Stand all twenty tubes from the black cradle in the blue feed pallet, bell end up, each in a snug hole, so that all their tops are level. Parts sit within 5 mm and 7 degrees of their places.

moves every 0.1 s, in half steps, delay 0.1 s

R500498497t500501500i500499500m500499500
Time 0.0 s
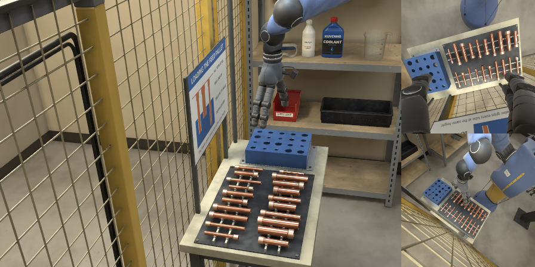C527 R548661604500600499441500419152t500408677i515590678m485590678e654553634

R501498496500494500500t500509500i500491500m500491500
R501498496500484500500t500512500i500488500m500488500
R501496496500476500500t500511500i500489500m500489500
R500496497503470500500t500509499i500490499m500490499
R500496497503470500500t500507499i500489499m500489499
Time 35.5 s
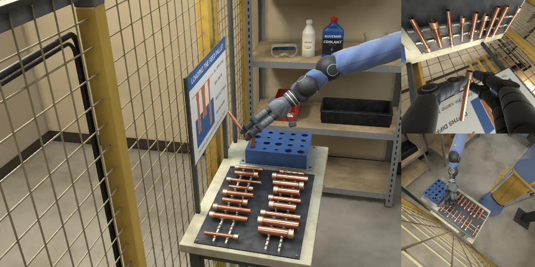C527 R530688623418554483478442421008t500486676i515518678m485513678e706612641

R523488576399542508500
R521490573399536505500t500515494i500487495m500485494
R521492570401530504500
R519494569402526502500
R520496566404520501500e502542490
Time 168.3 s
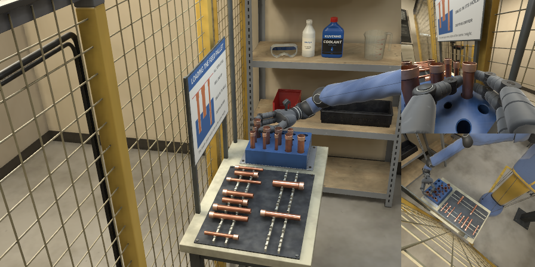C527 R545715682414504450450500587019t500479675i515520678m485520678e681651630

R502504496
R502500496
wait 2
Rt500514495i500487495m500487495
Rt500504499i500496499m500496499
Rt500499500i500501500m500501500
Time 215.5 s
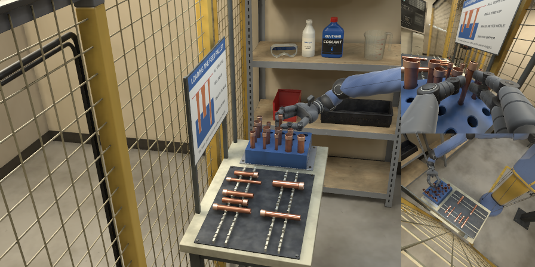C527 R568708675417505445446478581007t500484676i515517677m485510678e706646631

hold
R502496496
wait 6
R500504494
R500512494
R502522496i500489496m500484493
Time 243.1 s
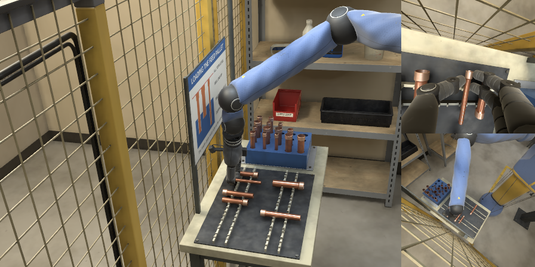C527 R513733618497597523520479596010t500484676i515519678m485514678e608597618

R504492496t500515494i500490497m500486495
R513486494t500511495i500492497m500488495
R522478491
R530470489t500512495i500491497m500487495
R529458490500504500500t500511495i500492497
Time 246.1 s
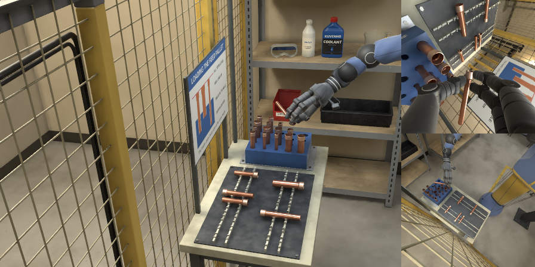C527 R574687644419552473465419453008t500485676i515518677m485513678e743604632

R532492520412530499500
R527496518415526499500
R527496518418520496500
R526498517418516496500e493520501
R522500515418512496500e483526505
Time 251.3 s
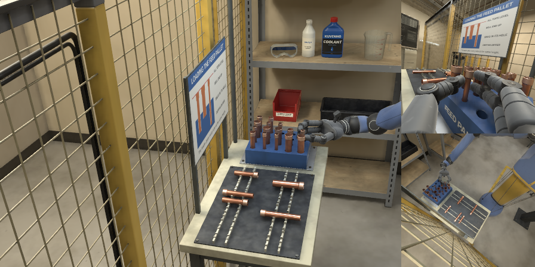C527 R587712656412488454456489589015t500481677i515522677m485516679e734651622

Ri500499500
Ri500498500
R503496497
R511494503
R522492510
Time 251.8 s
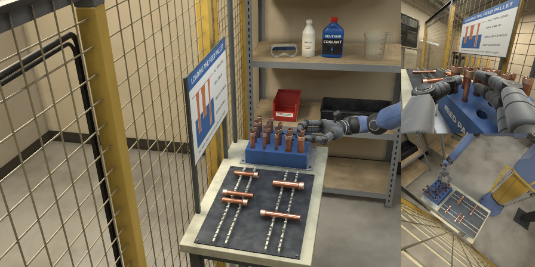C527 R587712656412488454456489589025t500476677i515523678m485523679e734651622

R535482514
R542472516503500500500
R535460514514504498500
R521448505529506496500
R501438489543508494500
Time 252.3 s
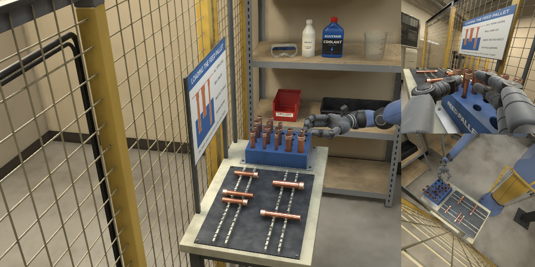C527 R595707660411490455457486589025t500476677i515523678m485523679e741644622

R484438471554508488500
R469444457562506485500
R460452444566502483500
R451460434569498481500
R437466425576494477500
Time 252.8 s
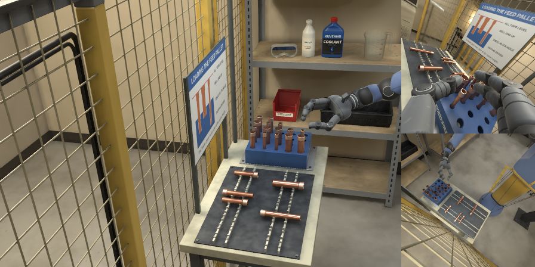C527 R589694653409519463459449575025t500476677i515523678m485523679e750615627

R428474414579488471500
R421482407579482468500
R421488407577476465500
R421494410571474465500
R423498416564472466500
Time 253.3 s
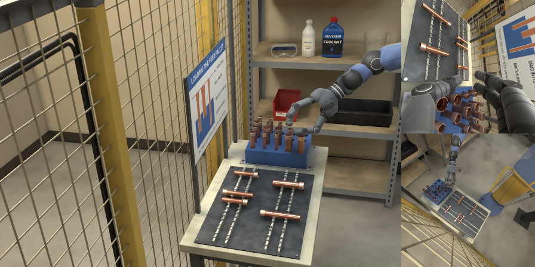C527 R571690631422559481438425522025t500476677i515523678m485523679e743612630

R426500421555472466500e352548537
R431504427548472467500e340538532
R434506430543472467500e332530526
R438510432538472468500
R441510435535474468500
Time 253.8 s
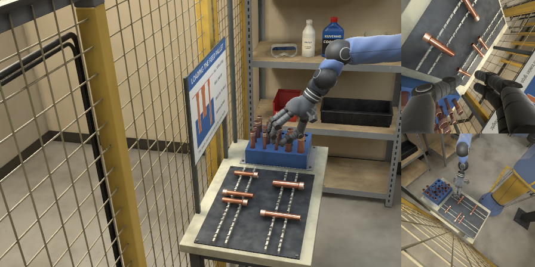C527 R554693613444583499421447470025t500476677i515523678m485523679e706623639

R446512441531476469500
R453512448524480473500e348496490
R460512456518482475500e367478488
R462510459517484477500e377464487
R465510459517484477500e378444484
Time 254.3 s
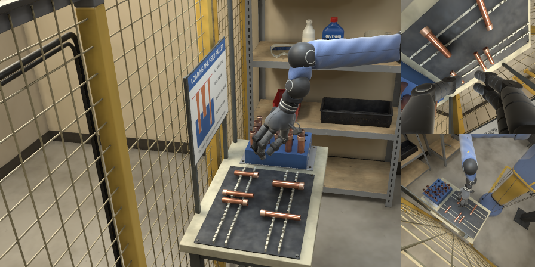C527 R541696600464593512422477442025t500476677i515523678m485523679e666623638

R461514457515482475500e375420481
R460516456517480474500e365404471
R457516455517478471500e363408459
R457516455517478471500e361414445
R457520455514478471500e363428433
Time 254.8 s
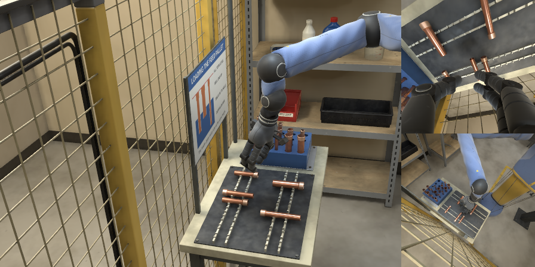C527 R531701589482596521432503427025t500476677i515523678m485523679e632603631

R458524457513476469500
R457524455511476468500
R455532457511476468500e370452399
R455538460511476468500e371460388
R463544469508480471500e397488402
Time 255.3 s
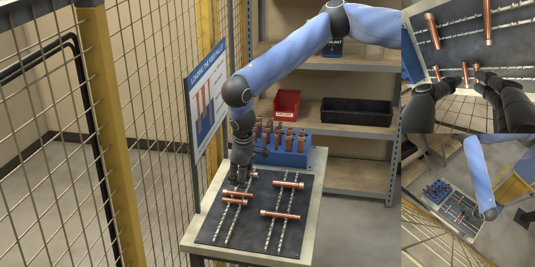C527 R520709578503595531454529416025t500476677i515523678m485523679e597588610

R479542486505486482500e433492429
R496548501502492490500e461496457
R502534509e480488475
R504516507e488482484
R506512500
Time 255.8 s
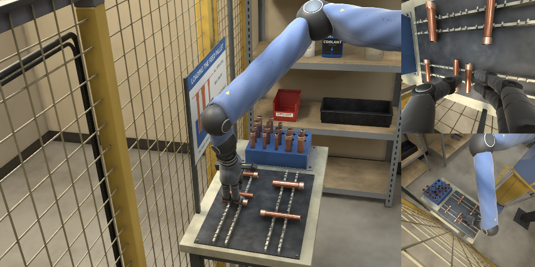C527 R515720576515592535469538413025t500476677i515523678m485523679e580583593

hold
R499496496
hold
R501504499
R504516502499502501500
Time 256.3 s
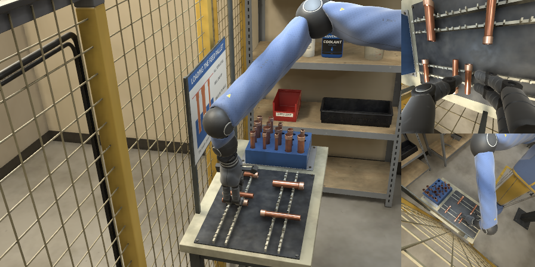C527 R515722576514592535469538413025t500476677i515523678m485523679e580582592

R507526505
R507530507
R507528507
R505524506500500500500
R504518504
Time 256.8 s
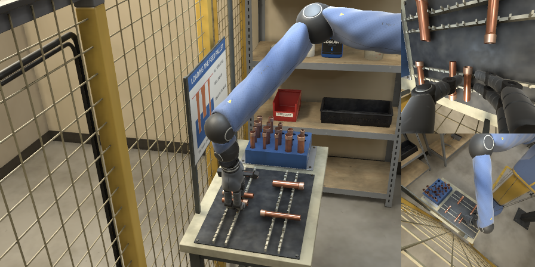C527 R516729578514593534468537413025t500476677i515523678m485523679e580587593

R503514503
R503508500
R503502500
hold
Rm500500499
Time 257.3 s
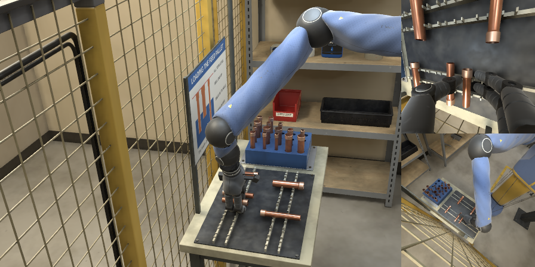C527 R517733580514593534468537413025t500476677i515523678m485523679e581590594

hold
Rt500505500i500495500m500494500
Rm500495500
Rt500505500i500495500
Rt500501500i500498500m500495500
Ri500500499m500495500
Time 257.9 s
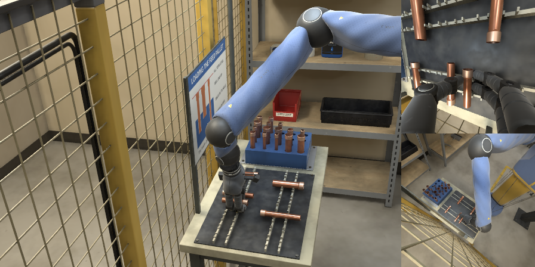C527 R517733580514593534468537413018t500479677i515519678m485519678e581590594

Rt500507497i500494498m500495498
Rt500516494i500488496m500491496
Rt500523490i500483494m500486493
R500492497
R500480497i500483494m500485494
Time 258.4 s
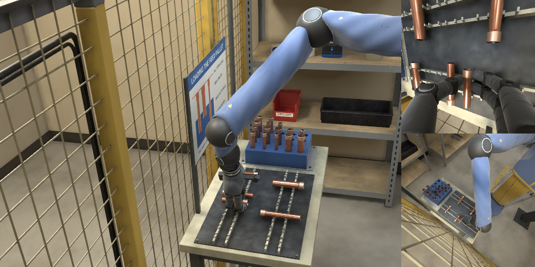C527 R517733580514593534468537413014t500481676i515518678m485517678e581590594

R500464497
R501450499e507466505
R507440505500504506500
R513438518499510511500
R524438538498518521500e564450561
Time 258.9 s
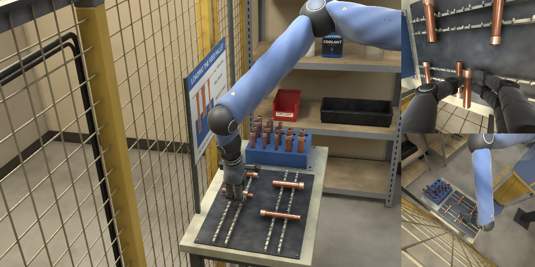C527 R518722581512593534466536413014t500481676i515518678m485517678e583583596

R537444556496524531500e594446582
R544444566494528535500
R546456566491530538500
R544458566490532536500
R544464566490532536500e645502585
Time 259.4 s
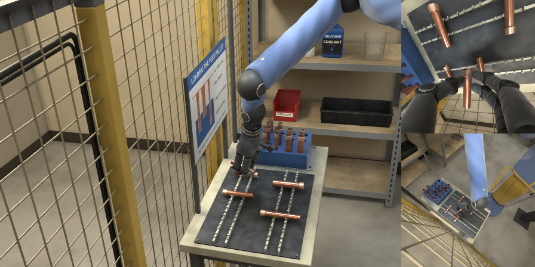C527 R527708597492595529438518424014t500481676i515518678m485517678e609571617

R539466564487530536500e646508575
R540470561486530535500e650516567
R540472561483530535500e653524558
R540474561480528534500e656532550
R541474563479528533500e662538542
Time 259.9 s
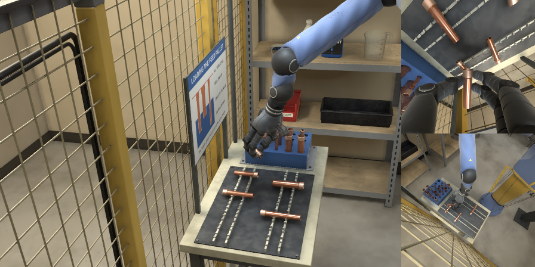C527 R536700614469593522418486445014t500481676i515518678m485517678e647573636

R541478563477528534500e657540530
R541478563474528534500
R541478566471530534500
R542478570469530537500
R545480573464532538500e653552493
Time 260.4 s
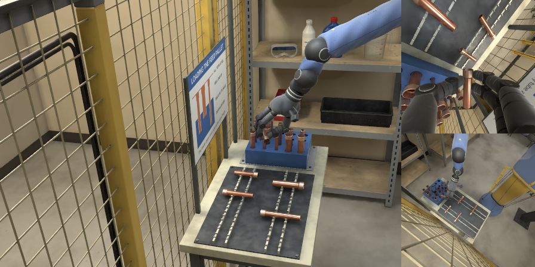C527 R546695632447584513416451475014t500481676i515518678m485517678e687582643

R551478583454534542500e652546483
R554476592444536545500e644542477
R559482600434536549500e627548471
R560482605424536550500
R556490598420530546500
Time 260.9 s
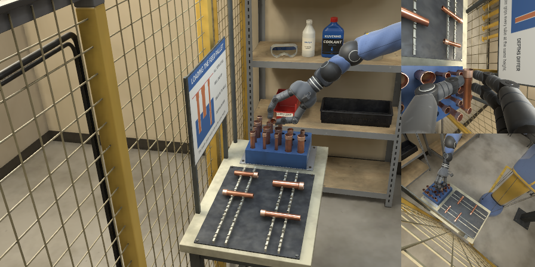C527 R559689656421561499442426532014t500481676i515518678m485517678e724593638

R547498584422524542500
R538504571427518536500
R530510554436510528500
R521514541445506523500e464544508
R517516533448504520500
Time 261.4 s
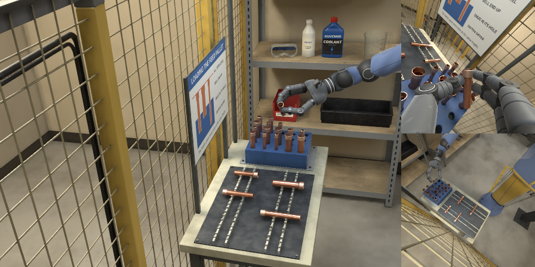C527 R570688675406529484471452583014t500481676i515518678m485517678e734603635

R513514526454502518500
R509512516468500513500
R501510504483500508500
R499508501487500506500
R501506501488500505500
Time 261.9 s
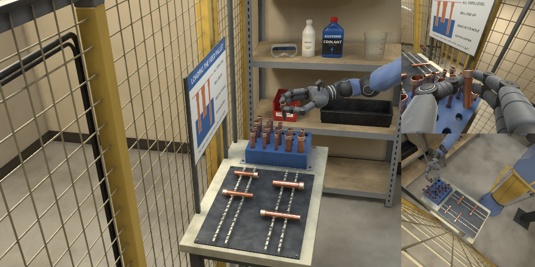C527 R572692681403513478476476594014t500481676i515518678m485517678e727612636

R501508501488500505500
R500506503488500505500
R500506503487498504500
R500506503487498504500
R500504503488500505500
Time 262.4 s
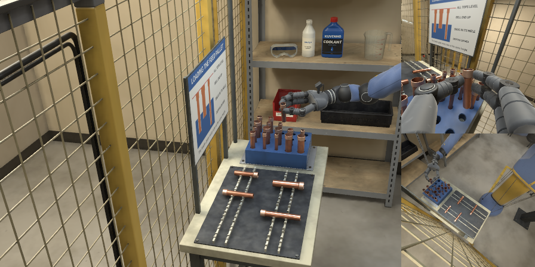C527 R572694683403507476475487596014t500481676i515518678m485517678e724618636

R500506500488500505500e493552490
R500504503488500505500e504562483
R501512501487500504500e499568482
R500520503487498504500e492574480
R496530501486498505500e483582478
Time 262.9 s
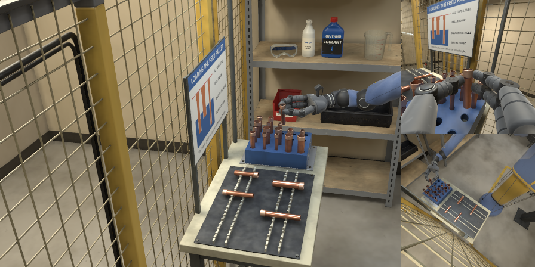C527 R572697684403501475475497597014t500481676i515518678m485517678e724629634

R497532503487500504500e483576478
R499528499e488560481
R503520497e491540487
R503508497e489524494
R500498497e487516498
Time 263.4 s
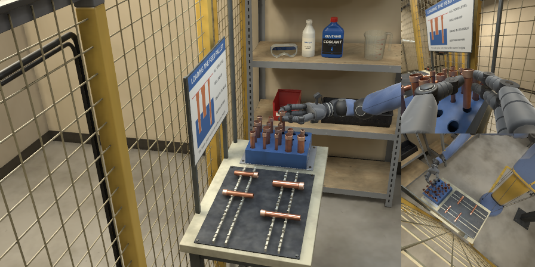C527 R572705685403497474474503597014t500481676i515518678m485517678e722643629

hold
hold
hold
R500498497500500503500
R500500497498500504500
R499504496498500504500e488540487
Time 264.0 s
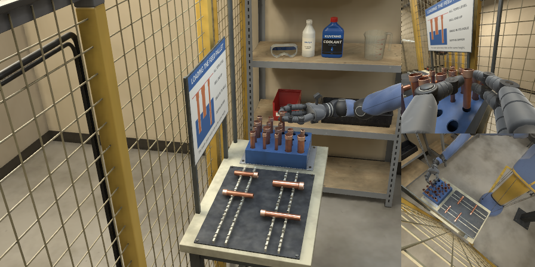C527 R572705685403496474474503597014t500481676i515518678m485517678e722644629

R499504499498500504500
R500508497
R500506497
R500512494e488528490
R500516494e486532488
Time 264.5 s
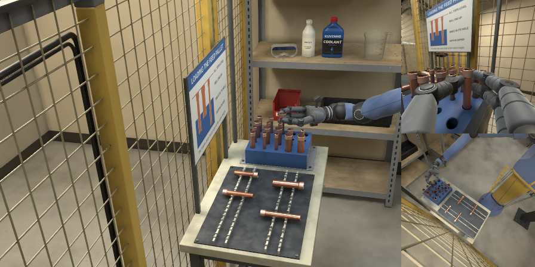C527 R572708685404494474474504596014t500481676i515518678m485517678e721650627

R500514497e485530489
R501512499e485524492
R500508497e488522492
R499502496
hold
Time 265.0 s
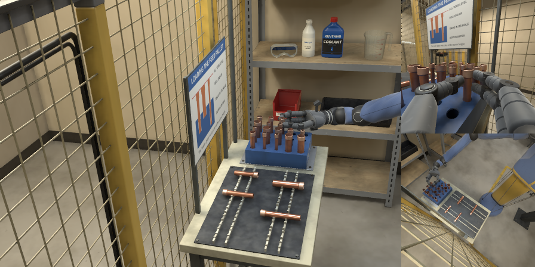C527 R572712685404494474474503596014t500481676i515518678m485517678e720654624

R500498497
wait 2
Rt500515494i500487495m500489496
Rt500505499i500495499m500496499
Rt500499500i500501500m500501500
Rt500498500i500502500m500502500
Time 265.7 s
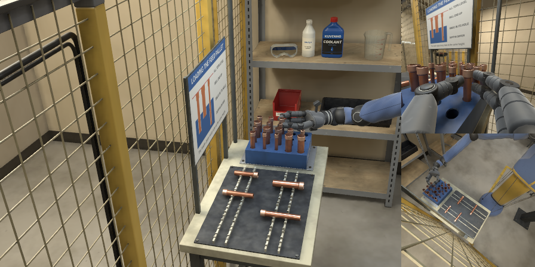C527 R572713685404494474474503597014t500481676i515518678m485517678e720655624

Rt500497500i500503500m500503500
Rt500496500i500504500m500504500
Rt500495500i500505500m500505500
Rt500497500i500503500
hold
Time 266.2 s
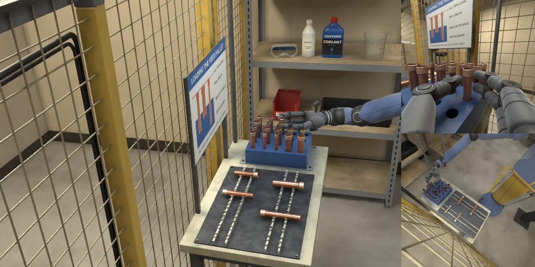C527 R572713685404494474474504596024t500476677i515523678m485522678e720655624

hold
R503496497m500501500
R514494501
R525490504e512512492
R538482506e523508490
R546474506506500500500e530498492
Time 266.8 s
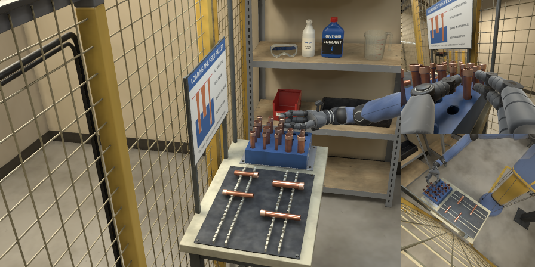C527 R574712686404494474474503597028t500474677i515524678m485525678e722655624

R546462506525500501500
R536454497548498502500
R518448484572496502500
R506446473589492503500
R495452464592488506500
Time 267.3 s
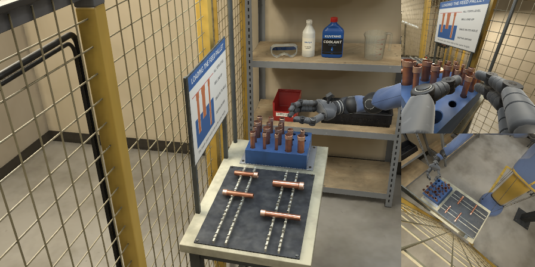C527 R583703686404501473474472592028t500474677i515524678m485525678e733642626

R486460461588484504500
R481466458585482504500
R477468456585480504500
R473474452585476504500
R470474449585474504500
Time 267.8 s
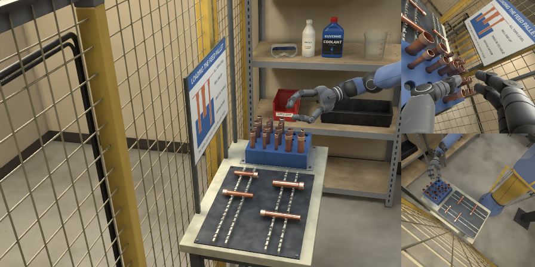C527 R579695676407519469469414540028t500474677i515524678m485525678e737621631

R469476448583470505500
R466480445583466505500
R462484443583462505500e471472516
R460486441583458505500
R456488440583452505500
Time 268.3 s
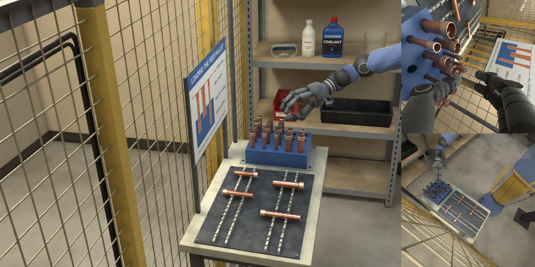C527 R571691663414538467475411462028t500474677i515524678m485525678e735611634

R456494437582448504500
R453494437582444507500
R451498431582438507500
R448502428582432507500
R444504427579426507500e408480521
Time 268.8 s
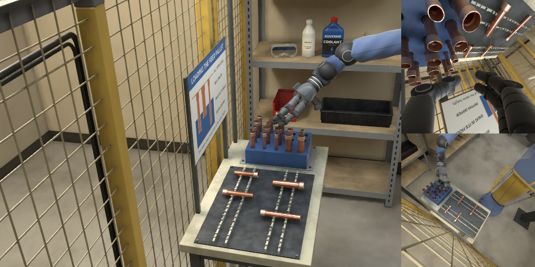C527 R559691647427559466514464408028t500474677i515524678m485525678e723607638

R443508425576422506500e401474519
R440510422575416508500e387472519
R437516419573410506500e376472513
R436518418568406506500e358466510
R435524416562402506500
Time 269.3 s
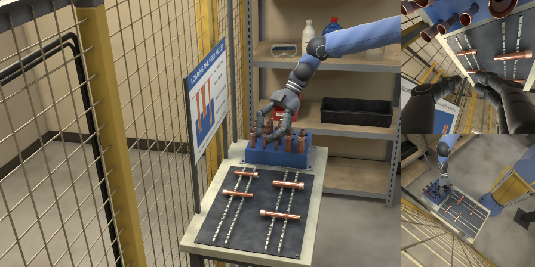C527 R544694627446577467575526440028t500474677i515524678m485525678e697600643

R434526419556398506500
R436532420551398502500
R436536423542402502500e334462472
R437540425537404502500
R442542436530414500500
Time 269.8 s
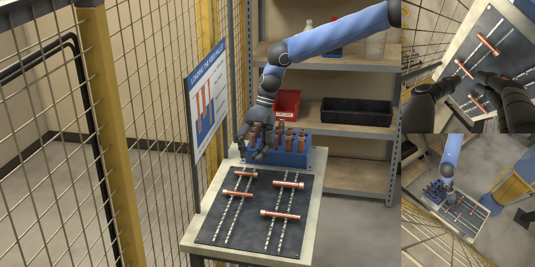C527 R527704607471591470584539537028t500474677i515524678m485525678e657591640

R452544447521428500500
R464546463514448501500
R474548478508468500500
R482542489506484500500
R489534497
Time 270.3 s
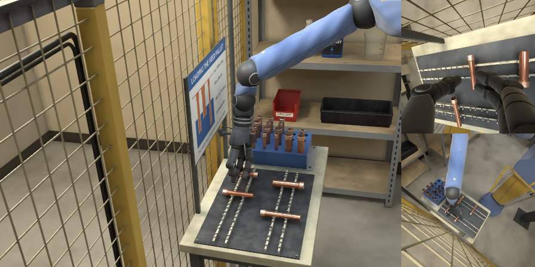C527 R516717595487596474548529583028t500474677i515524678m485525678e627589629

R493520498
R497508497
hold
hold
R499508499499500501500
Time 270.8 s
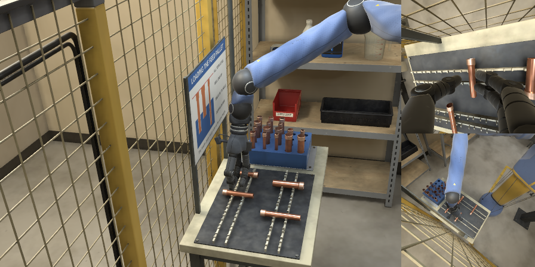C527 R514723595488596475545528584028t500474677i515524678m485525678e623592628

R494518500
R493526501497500500500
R492526500
R493524501
R492520500
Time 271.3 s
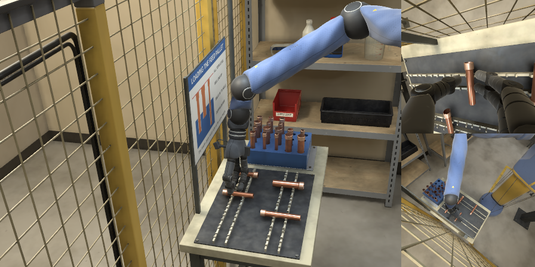C527 R512729595488595473545530584028t500474677i515524678m485525678e621595627

R493514501
R494510500
hold
hold
R500496497t500499500
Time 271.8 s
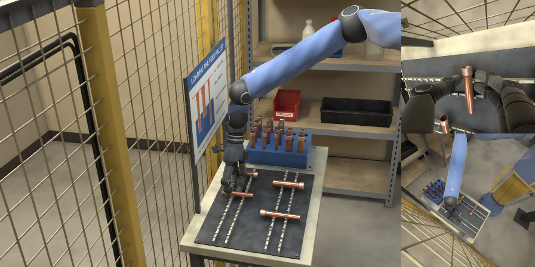C527 R511732596487595473545530584027t500475677i515524678m485525678e619598625

hold
Rt500504500i500495500m500496500
Rt500505500m500495500
Ri500494500
Rt500505500i500494500m500495500
Rt500499500i500494500m500500499
Rt500499500i500494500m500500499
